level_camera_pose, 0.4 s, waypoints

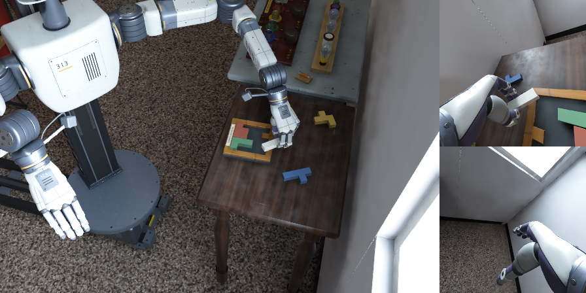R -340 875 500, 0 100 0, 61 0 -79, 96, tips 15 -12 123, 21 106 124, 4 106 125, -13 107 122, -28 104 102. L 194 1143 918, 0 100 -1, -43 1 90, 18, tips 15 -29 124, 24 -62 125, 7 -63 125, -10 -43 56, -22 -41 51. Camera 1209, 0 79 62, 100 0 0
R415719375500600500561500421096t500500500i500500500m500500500r500500500l500500500 L549786480500600499457501590018t500500500i500500500m500500500r500500500l500500500

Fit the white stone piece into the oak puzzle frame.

L535786478499600499502501600004t501486496i499507498m499506498r500499500l501501501
